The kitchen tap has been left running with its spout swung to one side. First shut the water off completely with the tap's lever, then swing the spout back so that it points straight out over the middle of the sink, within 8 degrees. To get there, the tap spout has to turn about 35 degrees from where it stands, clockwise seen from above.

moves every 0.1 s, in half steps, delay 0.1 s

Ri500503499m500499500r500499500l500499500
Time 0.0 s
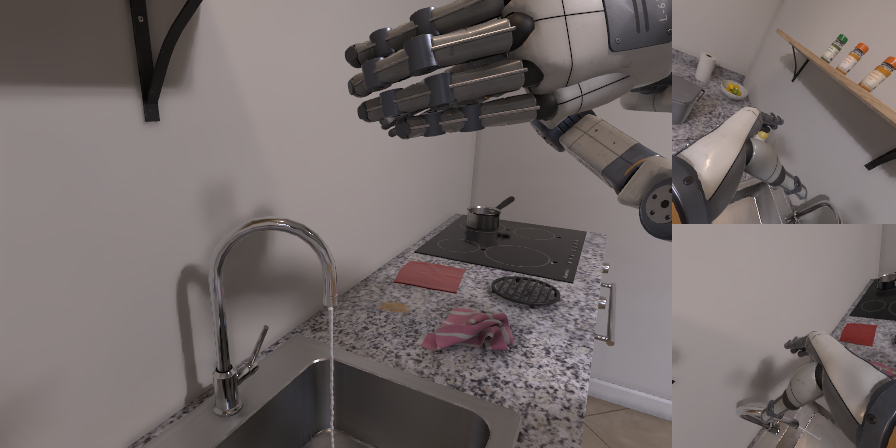C517 R520504421413548507510504599096t515488623i521606624m504606625r487607622l472604602e598508439 L515493327429530564568502574096t515512623i521394624m504394625r487393622l472396602e570516258

Ri502510496m500485501r500490501l500488506
Rm500481501r499481503l498484507
Ri501509496m499485502r497480502l496483506
Ri501509495m499481498r497481500l497482504
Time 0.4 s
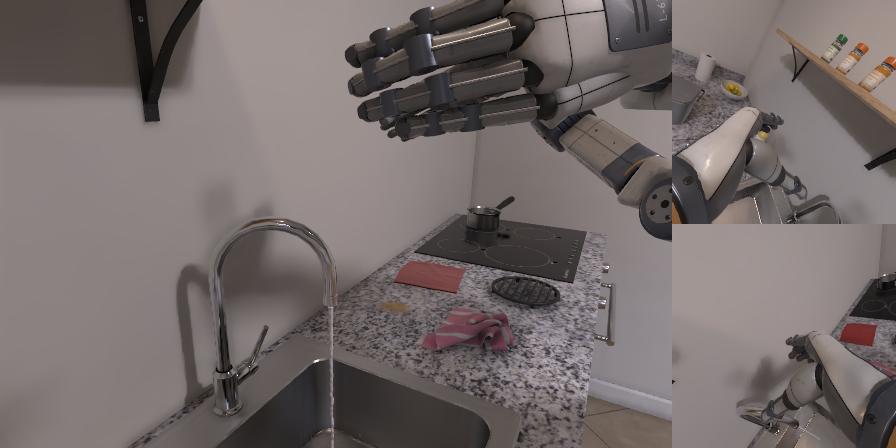C517 R520504421413548507510504599096t515488623i523614621m504590626r487592624l470591609e598508439 L515493327429530564568502574096t515512623i521394624m504394625r487393622l472396602e570516258

Ri501509495m500481497r500481498l499482502
Ri501508495m501482496r502482497l501483501
Rm501483494r502482495l504484499
Rm501483493r502483494l505485498
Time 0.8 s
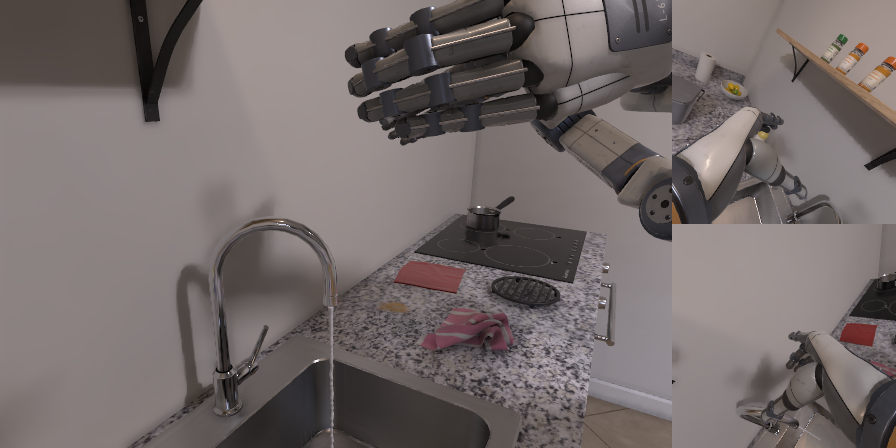C517 R520504421413548507510504599092t515488623i524626614m504565622r486564620l470565611e598508439 L515493327429530564568502574096t515512623i521394624m504394625r487393622l472396602e570516258

Ri500501499m501484491r502484493l506485496
Rm501485490r502485491l506486495
Rm500486489r502486490l505488495
Rm501488488r502487489l504492495
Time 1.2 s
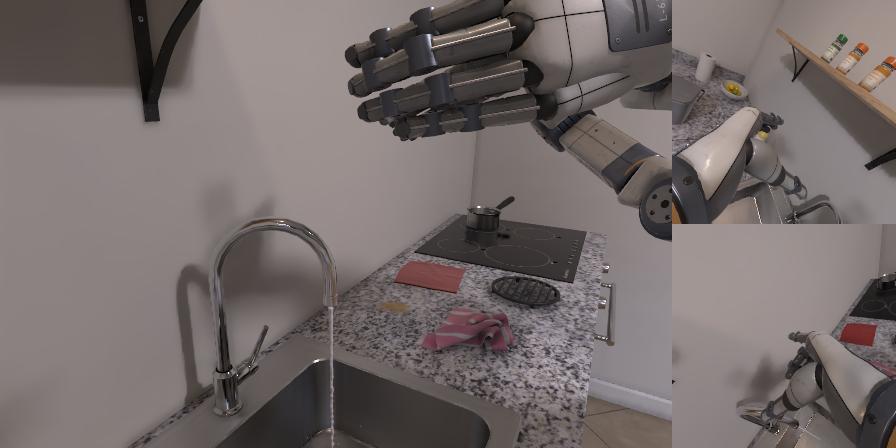C517 R520504421413548507510504599082t515488623i524624615m505546611r489546611l476548607e598508439 L515493327429530564568502574096t515512623i521394624m504394625r487393622l472396602e570516258

Rm501490488r502488489l502495496
R502504503502496499500m500494490r501492490l502497496
R503508508506492498500m500497493r500496492l502497496e503530510
R505514514510488497500r500498494l502498496e494558516
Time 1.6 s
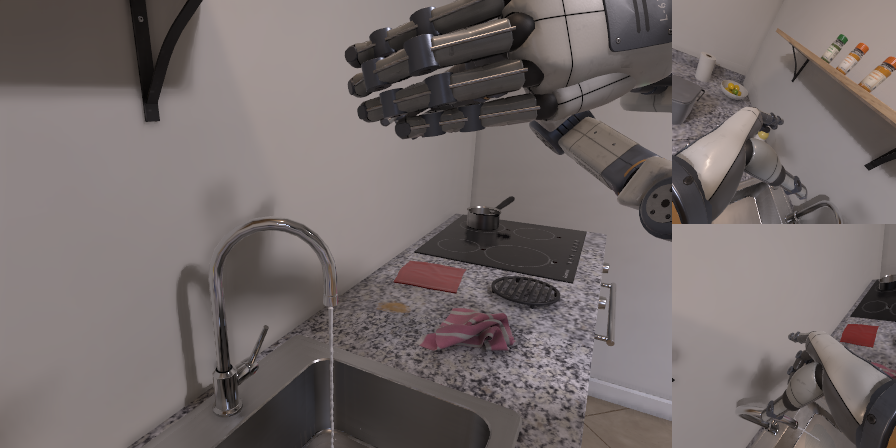C517 R520505422413549505507502600076t515488623i524623615m505534595r491532596l479540600e598511441 L515493327429530564568502574096t515512623i521394624m504394625r487393622l472396602e570516258

R504516509515480497500r500499494l502498496e466598515
R503520508516478496500r500500495l502498496e441628503
R504526512515482497500r500500497l502498495e458614493 Le500500500
R504526516512486496500l502498495e485588493
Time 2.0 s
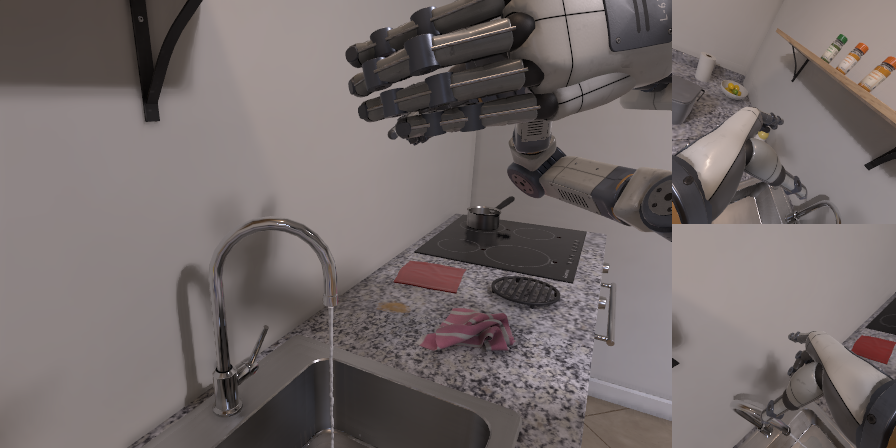C517 R521508423414551498494492600076t515488623i524623615m505534594r491531590l480537595e591529442 L515493327429530564568502573096t515512623i521394624m504394625r487393622l472396602e570516258

R508526519514486495500l502498495e496578491
R504528516516480496500l502498495e498582484
R502538516521474495500l502498495
R500544517523472494500l502499495
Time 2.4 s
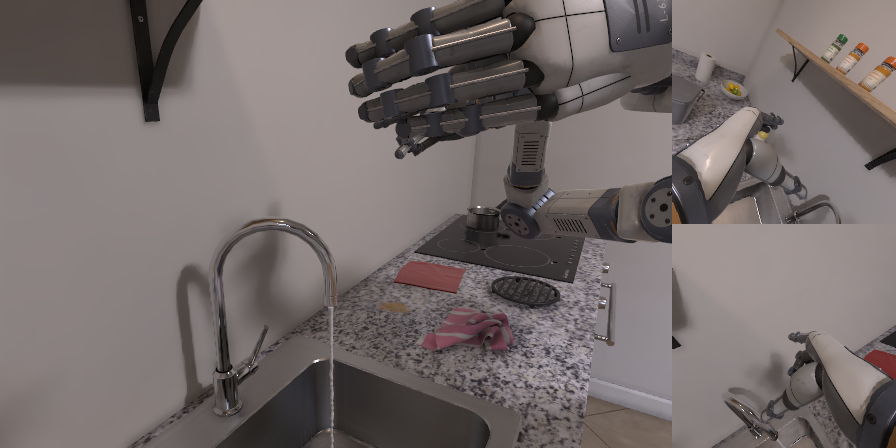C517 R522515427416554492479481596076t515488623i524623615m505534594r491531589l480535590e589548440 L515493327429530564568502574096t515512623i521394624m504394625r487393622l472396602e570516258

R499548516523472494500l502499495
R499552516524472495500l503499495
R496556515525472494500
R495558514524472492500
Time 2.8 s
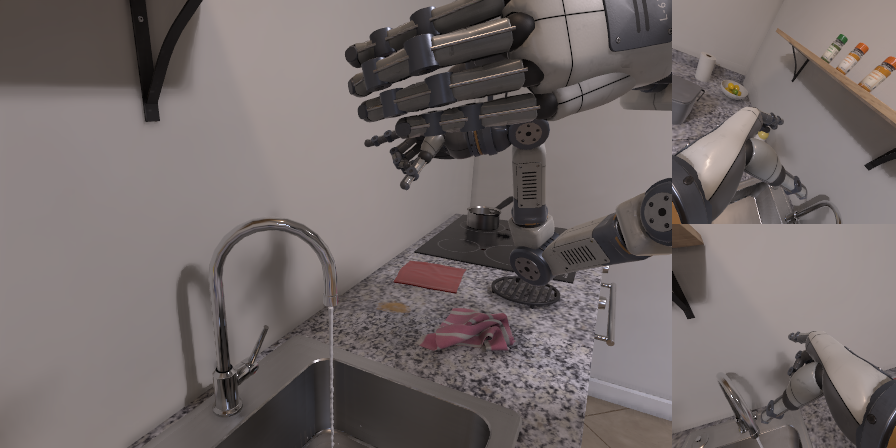C517 R522526430421559484458467585076t515488623i524623615m505534594r491531589l480534584e593567432 L515493327429530564568502573096t515512623i521394624m504394625r487393622l472396602e570516258

R494560512523470494500
R493560510523470494500
R490564510524470492500
R489566508523472494500
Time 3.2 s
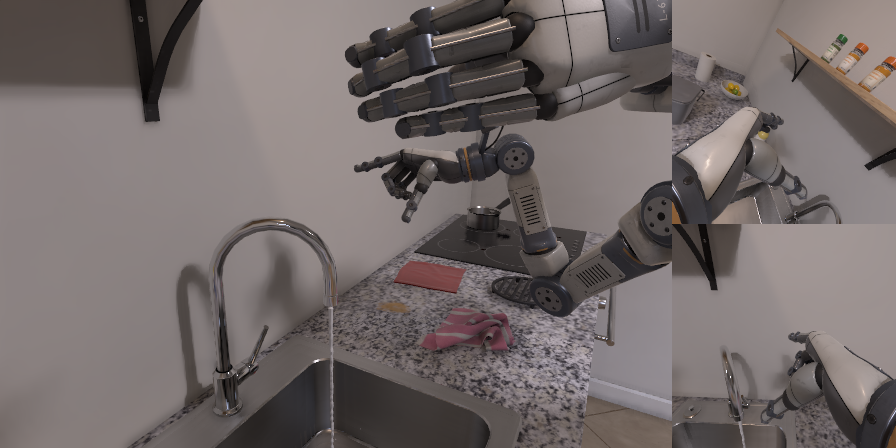C517 R521542433430568478437455563076t515488623i524623615m505534594r491531590l481533583e602581423 L515493327429530564568502573096t515512623i521394624m504394625r487393622l472396602e570516258

R489568508524472495500
R486570508524470495500
R485570506523470494500
R484574504524472492500
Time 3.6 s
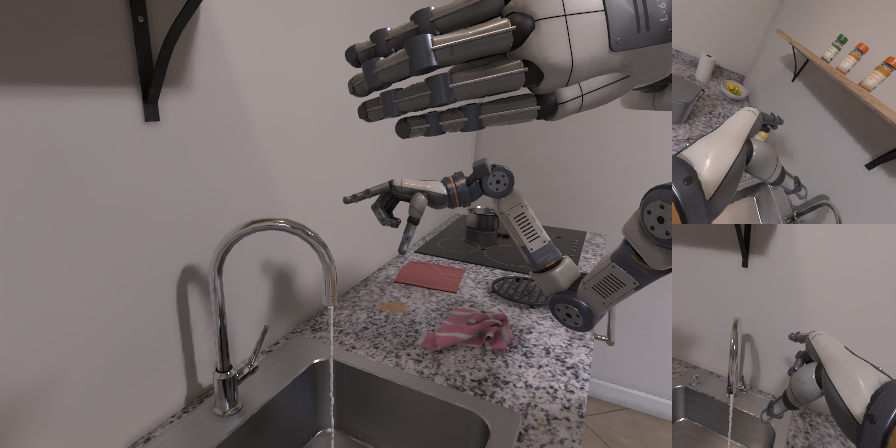C517 R518555434437573476425449542076t515488623i524623615m505534594r491531590l481533583e607584420 L515493327429530564568502574096t515512623i521394624m504394625r487393622l472396602e570516258

R484574504524472492500
R482576503523470494500
R480576500523470494500
R479576498524472495500
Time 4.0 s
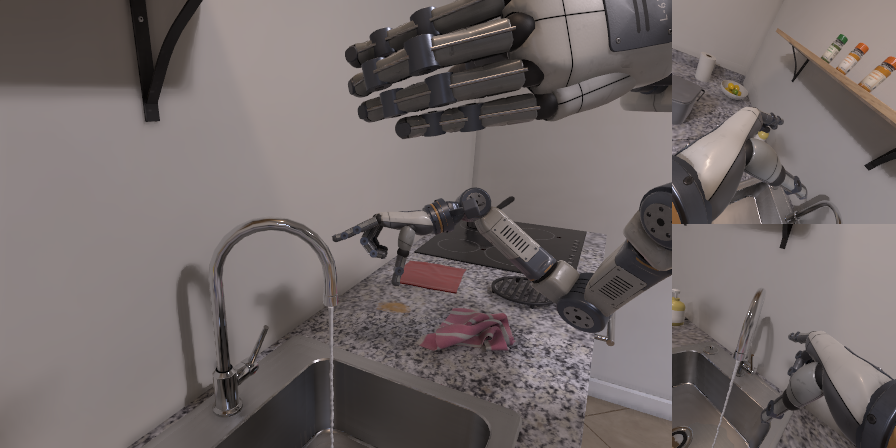C517 R514574435447582476415448512076t515488623i524623615m505534594r491531590l481533583e610584420 L515493327429530564568502574096t515512623i521394624m504394625r487393622l472396602e570516258

R478576496524472495500
R474576494524470492500
R474576492524470492500
R472574488523472494500
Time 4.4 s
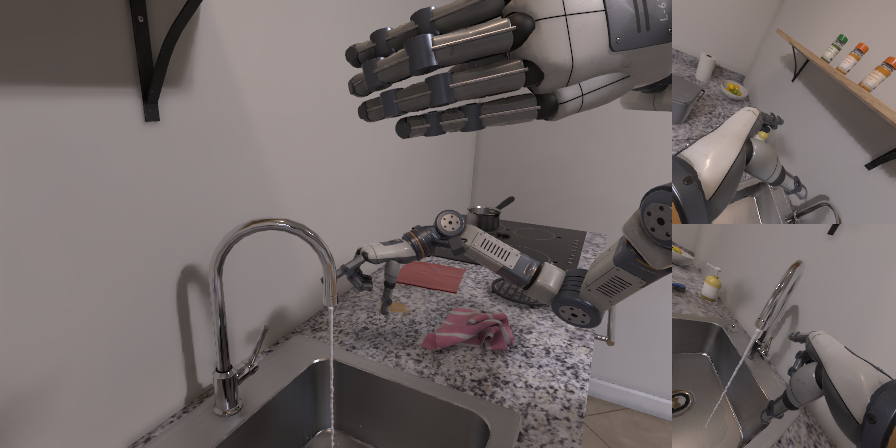C517 R509592434456588481413453483076t515488623i524623615m505534594r491531590l481533583e607582422 L515493327429530564568502574096t515512623i521394624m504394625r487393622l472396602e570516258

R469568485519476496500
R465554486515484497500
R465536489507492500500
R475520493
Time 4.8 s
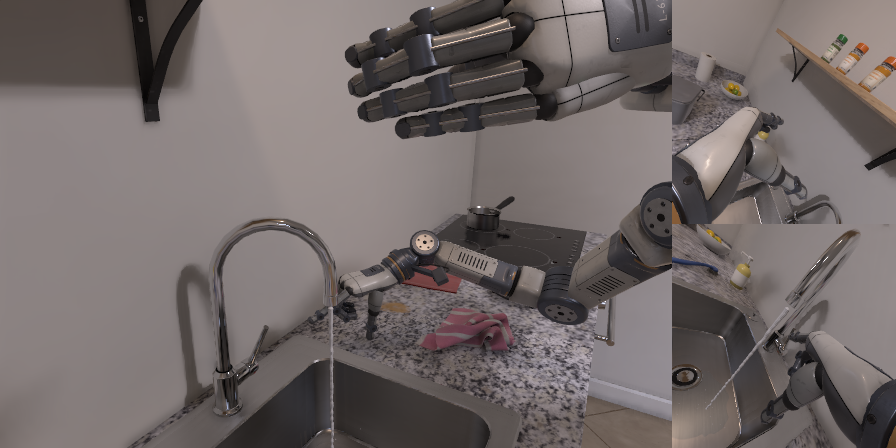C517 R502603431461591485415458468076t515488623i524623615m505534594r491531590l481533583e601582422 L515493327429530564568502574096t515512623i521394624m504394625r487393622l472396602e570516258

R490508497
hold
hold
R487508492
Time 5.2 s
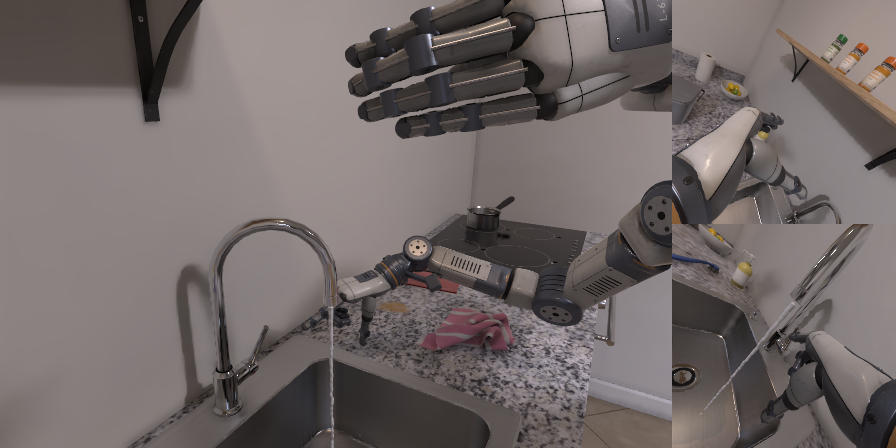C517 R500605431460591485416458467076t515488623i524623615m505534594r491531590l481533583e598582421 L515493327429530564568502574096t515512623i521394624m504394625r487393622l472396602e570516258

R472516485
R464522484
R460524482
R460524482
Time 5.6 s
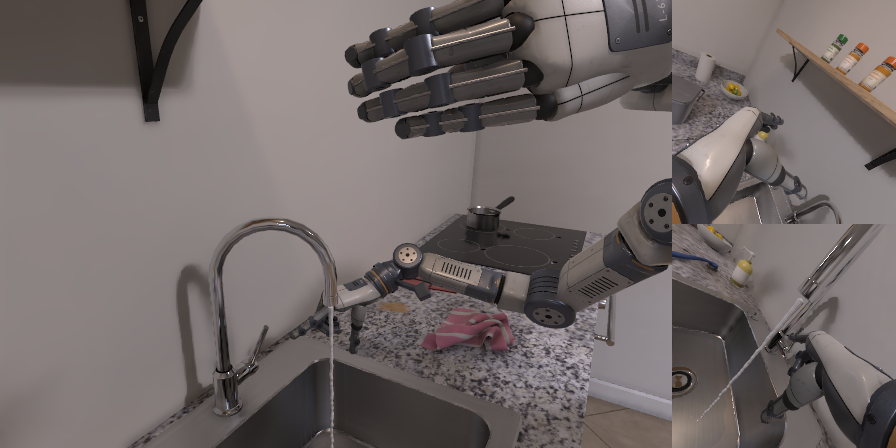C517 R493609427461591485416458467076t515488623i524623615m505534594r491531590l481533583e592582419 L515493327429530564568502574096t515512623i521394624m504394625r487393622l472396602e570516258

R461520486
R463514490
R466510495
R468504501
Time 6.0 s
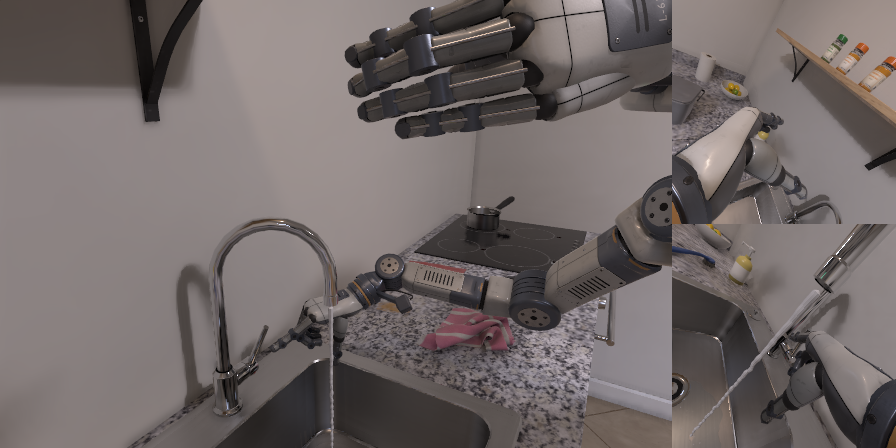C517 R486613425461591485416458467076t515488623i524623615m505534594r491531590l481533583e586581416 L515493327429530564568502574096t515512623i521394624m504394625r487393622l472396602e570516258

R470498507
R474492512
R477488512
R478488511
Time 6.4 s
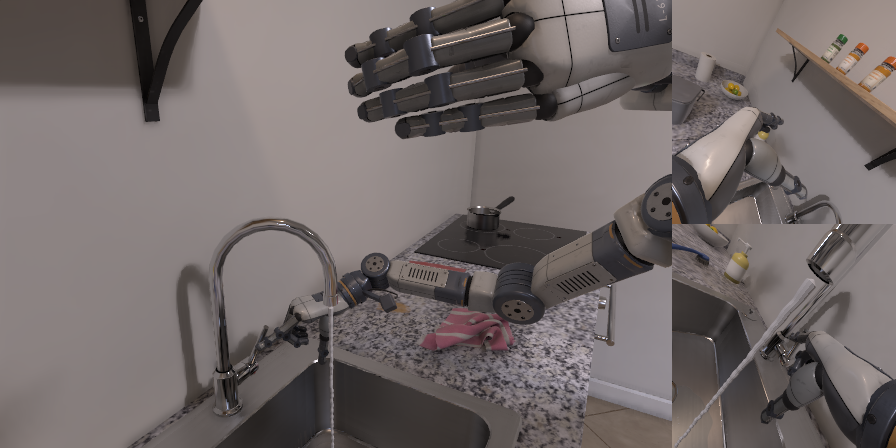C517 R479612426460591485416458467076t515488623i524623615m505534594r491531590l481533583e578577415 L515493327429530564568502574096t515512623i521394624m504394625r487393622l472396602e570516258

R478486514i499507495
R475486516i496507495
R475488516i493507494
R479490515i491507494
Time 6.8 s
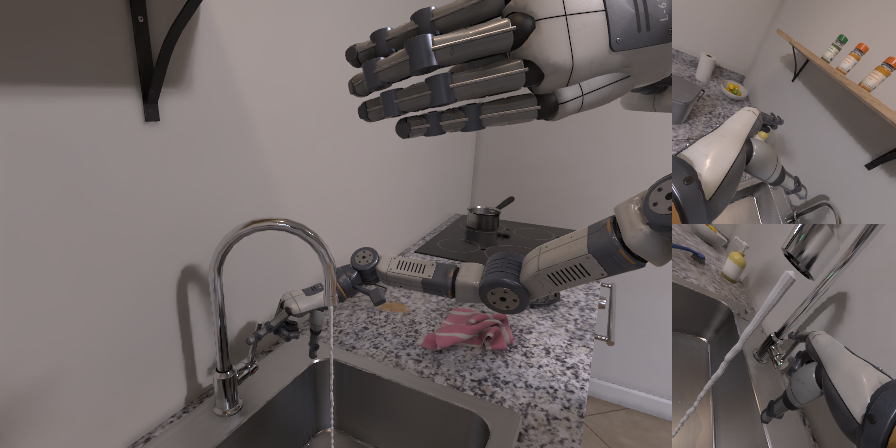C517 R475610428461591485416458466077t515488623i526625614m505534594r491531590l481533583e572572415 L515493327429530564568502574096t515512623i521394624m504394625r487393622l472396602e570516258

R482492513i490507494
R483492514
R483494514i495507494
R485494513i499506495
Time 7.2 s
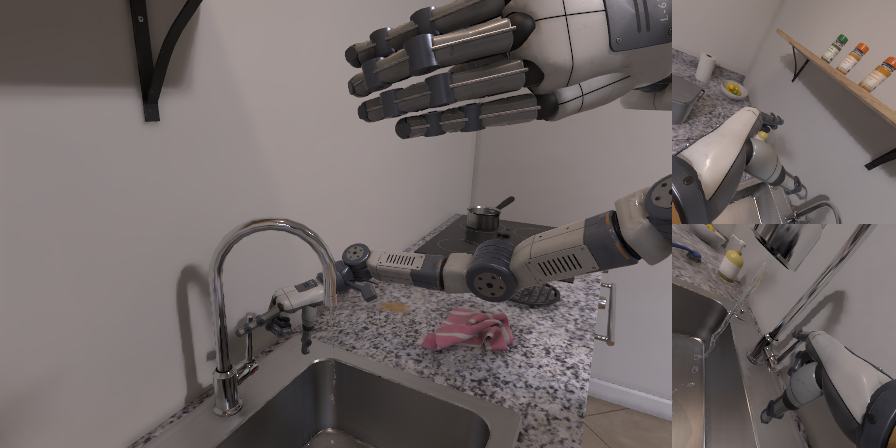C517 R471609430461591485416458466079t515488623i520630610m505534594r491531590l481533583e566567415 L515493327429530564568502574096t515512623i521394624m504394625r487393622l472396602e570516258

R489494513i503503497
R493496510i504501499
hold
hold
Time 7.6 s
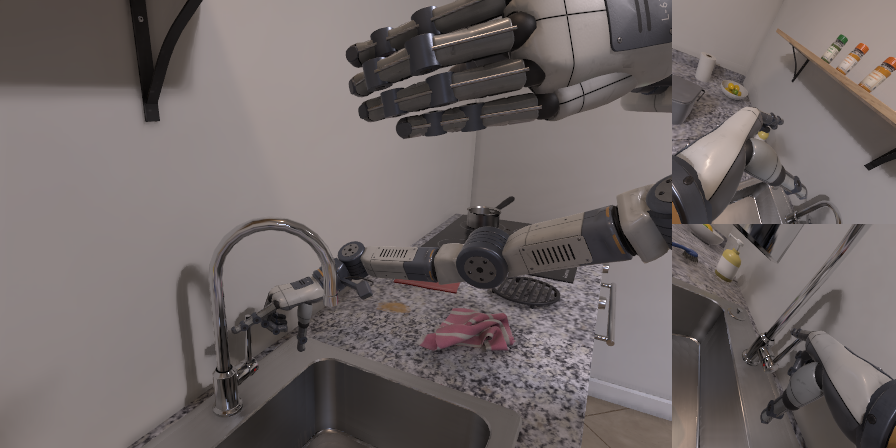C517 R470608431460590485416457466080t515488623i527632609m505534594r491531590l481533583e561561415 L515493327429530564568502574096t515512623i521394624m504394625r487393622l472396602e570516258

hold
R514494505
R531486505
R549478507i498502498
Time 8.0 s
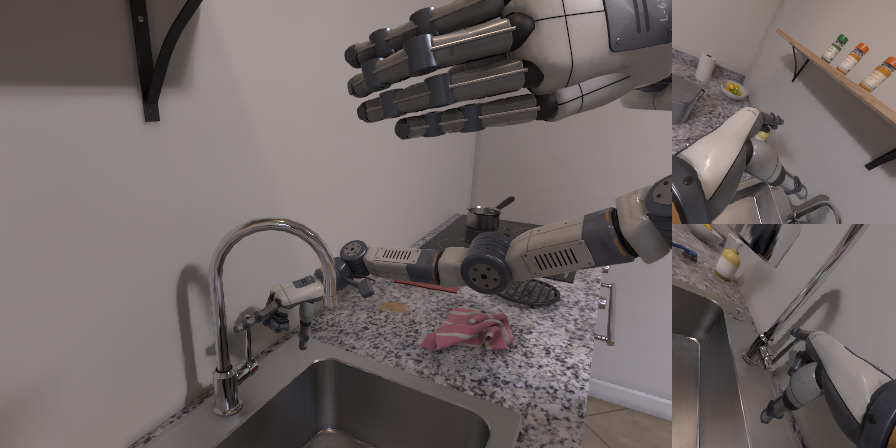C517 R471607432460591485416458467080t515488623i527632609m505534594r491531590l481533583e564563415 L515493327429530564568502574096t515512623i521394624m504394625r487393622l472396602e570516258

R562470504497502500500i501502498
R574464496496506498500
R579460493493512497500
R577460487490516497500
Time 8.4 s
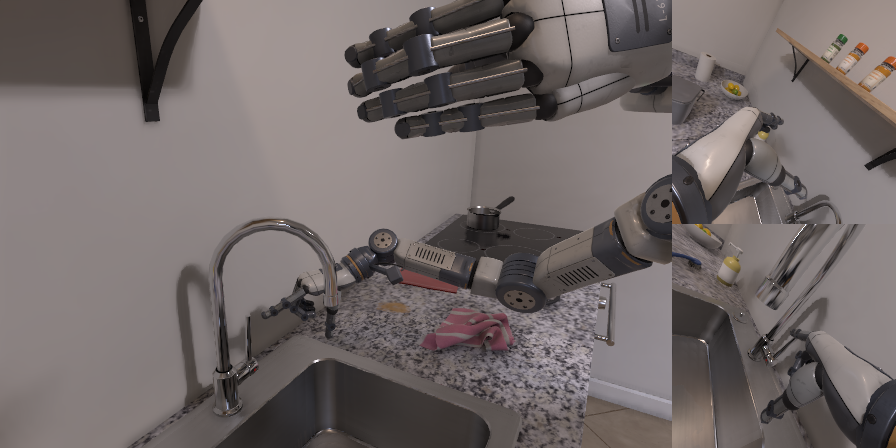C517 R488599432460591485414458472079t515488623i527631610m505534594r491531590l481533583e587577422 L515493327429530564568502573096t515512623i521394624m504394625r487393622l472396602e570516258

R568460478489516495500
R556464475490516497500
R543470474490514497500
R533474474492512499500
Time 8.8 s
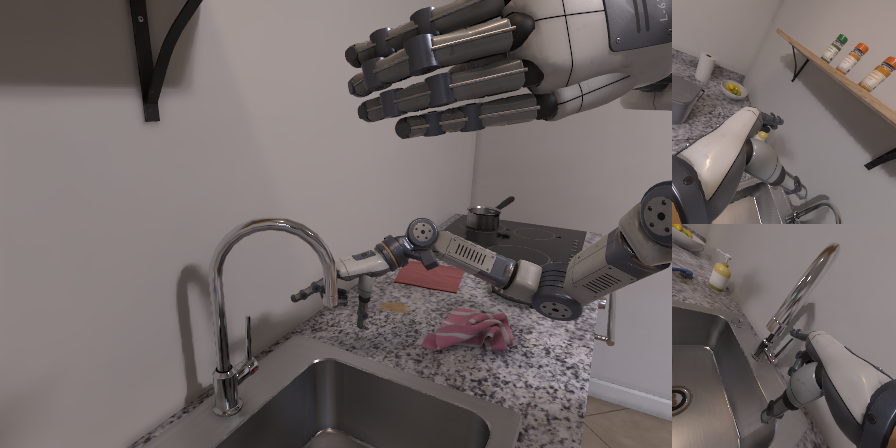C517 R499592427460590484411458484079t515488623i527631610m505534594r491531590l481533583e599580423 L515493327429530564568502573096t515512623i521394624m504394625r487393622l472396602e570516258

R526478474493510497500
R517484473496508498500
R511490470497506500500
R507496468499508498500
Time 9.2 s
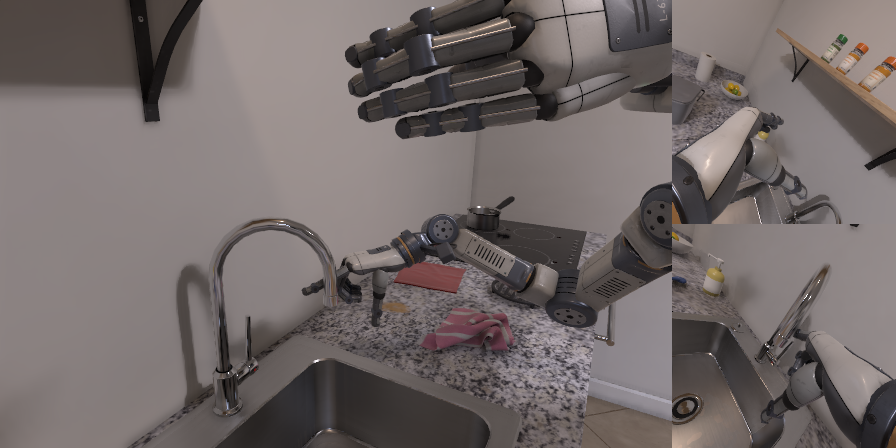C517 R505587421459590484409458493079t515488623i526631610m505534594r491531590l481533583e605583420 L515493327429530564568502574096t515512623i521394624m504394625r487393622l472396602e570516258

R505498462500512497500i501503497
R502500454500516497500i502503497
R499500447499520498500i503503498
R495498445500520500500
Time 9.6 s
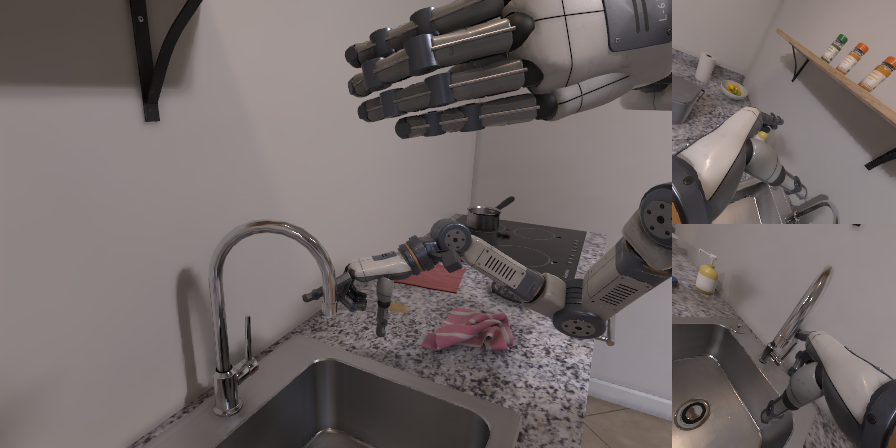C517 R505587413460591488409460503079t515488623i527631610m505534594r491531590l481533583e606586417 L515493327429530564568502574096t515512623i521394624m504394625r487393622l472396602e570516258

R493498443502520499500i502502498
R492498444500520497500i502501499
R487498445499520498500i503501499
R484500447500522500500
